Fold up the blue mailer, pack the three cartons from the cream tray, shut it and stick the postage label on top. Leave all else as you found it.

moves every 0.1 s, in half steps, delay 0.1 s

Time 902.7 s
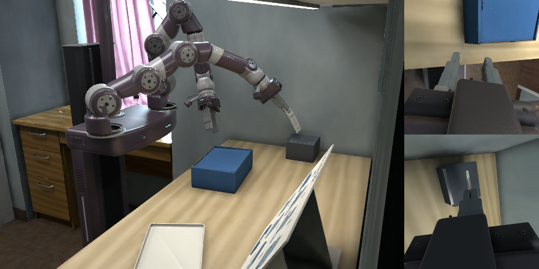C517 R581581613568573499569435468000e480518583 L508600603512582444450456425040e479487638

R423486430494498522500
R417488427495498520500
R417490427497498519500
R417494427498496517500
R416498429499496513500 L500498497500500500460
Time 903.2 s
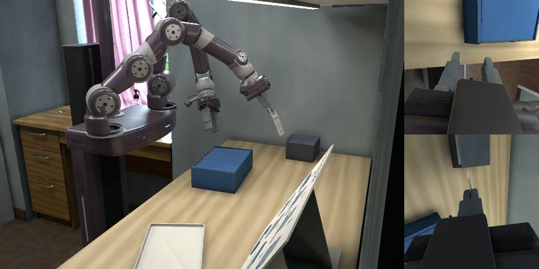C517 R561578594555583498580446473000e468499571 L508600603512582444450456425040e479487638

R416502429499498507500 L510498480503504500500
R418502430499498501500 L525500461504510501500e516504477
R420504430500498497500 L536502443506514503500
R423506430503498494500 L544500431506516503500
R429506435502498491500 L544500431506516503500
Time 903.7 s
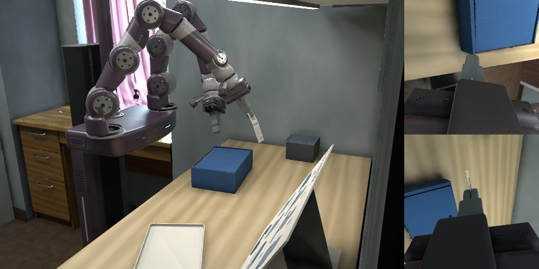C517 R540579575555584500581447475000e453487561 L515600593506584446445458428000e485489631

R438504443501498490500 L538500440504514501500
R443504450502498489500 L536500446503512500500
R447506457504498487500 L533500452503512500500
R446508459504498487500 L529498453504512501500
R447510460504498490500 L529498453504510501500
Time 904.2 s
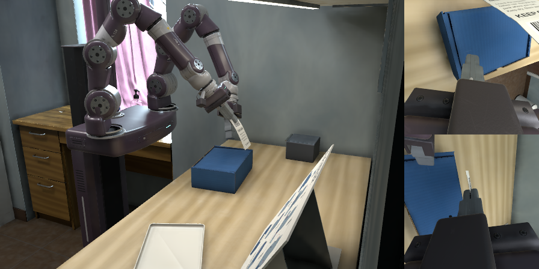C517 R525580560564576505575439475000e435488554 L526601578498587450436460434000e494493622

R454508461504500490500e464502492 L531500458503510500500
R463506466501500490500e483490492 L525500466503508500500e515506487
R481502480 L513500482e507510490
Le501506499
R497498503500500500500
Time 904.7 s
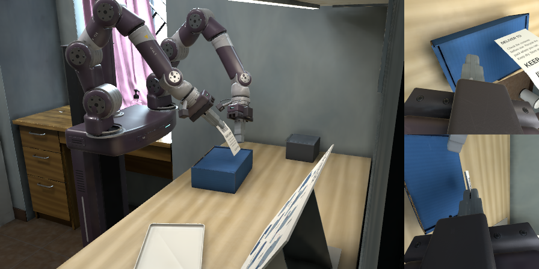C517 R516581551570571507570433474000e430488552 L532602569494588453432462437000e498496617

hold
hold
hold
hold
hold
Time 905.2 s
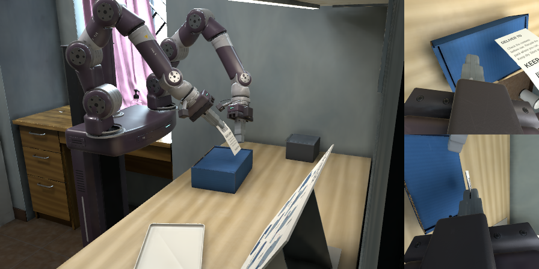C517 R516581551570571507570433474000e430488552 L532601569494588453432462437000e498496617

hold
R502518507500502500500
R503536511
R500538508e527518500
R495536506e528510499 L499498499500502500500
R485534508e523510502 L497498492
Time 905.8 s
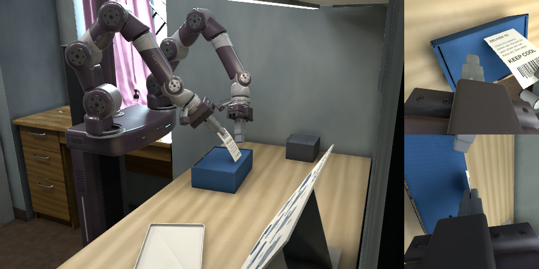C517 R517589553570571506570433474000e435492552 L532601569494588453432462437000e498495617

R475534510e518506501 L494498483500502500500
R472534510e526506502 L487500469e500500494
R472538510e528508502 L481502456
R475538510e534512501 L478508444e494504486
R478534510e538512502 L475512439e493516464
